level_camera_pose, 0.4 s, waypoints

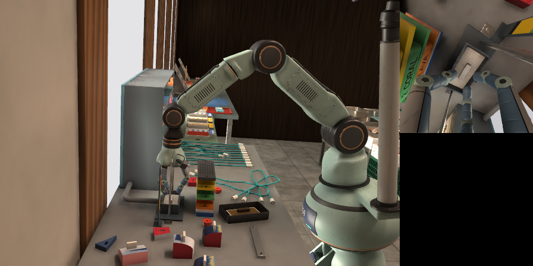R -67 506 1199, 0 100 -1, -100 0 -1, 32, tips 0 -28 147, 18 13 146, -18 12 145. Base. Camera 577, 2 25 97, 100 -7 0
R483626550500600499400500499032t500500500i500500500m500500500 B500500500

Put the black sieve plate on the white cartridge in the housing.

R486590550500600499400500499099t500470500i532516501m469517502
